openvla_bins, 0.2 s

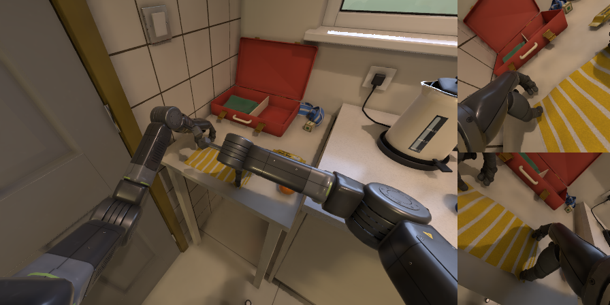R 56 67 636, 3 71 70, 46 -63 62, 83, tips 15 -5 124, 24 93 126, 7 93 125, -10 40 67, -21 39 60. L -88 -40 748, 13 65 75, -59 66 -47, 35, tips 15 -22 124, 24 -72 125, 6 -72 125, -9 -40 66, -22 -39 60. Base. Head 13 38. Camera 1337, -2 -73 -68

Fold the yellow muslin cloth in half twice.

129 127 129 128 128 128 241 128 128 128 128 130 127 128 130 128 128 128 128 128 128 128 128 128 128 128 128 128 94 128 128 128 128 128 128 128 128 128 128 128 128 128 128 128 128 128 128 128 128
